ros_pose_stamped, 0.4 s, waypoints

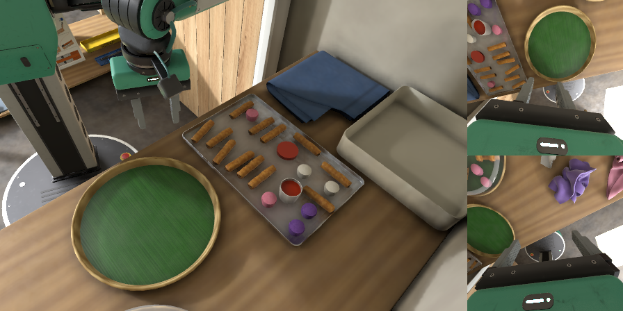R 568 -107 1052, 0 0 -100, 0 -100 0, 110. L 473 300 1044, 0 0 -100, -9 -100 0, 47. Base. Camera 889 240 1475, -54 28 -79, 38 92 6
right_pose: {position: {x: 0.5676, y: -0.1073, z: 1.0520}, orientation: {x: 1.000, y: 0.000, z: -0.001, w: 0.000}}
right_gripper: {position: 0.1100}
left_pose: {position: {x: 0.4729, y: 0.2995, z: 1.0440}, orientation: {x: 0.999, y: -0.045, z: -0.002, w: 0.002}}
left_gripper: {position: 0.0473}
base: {forward: 0.0000, left: 0.0000, turn_left: 0.000}

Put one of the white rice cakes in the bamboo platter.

right_pose: {position: {x: 0.5676, y: -0.1069, z: 1.0520}, orientation: {x: 1.000, y: 0.000, z: 0.000, w: 0.001}}
left_pose: {position: {x: 0.5003, y: 0.4306, z: 0.9813}, orientation: {x: 0.990, y: -0.143, z: 0.001, w: 0.005}}
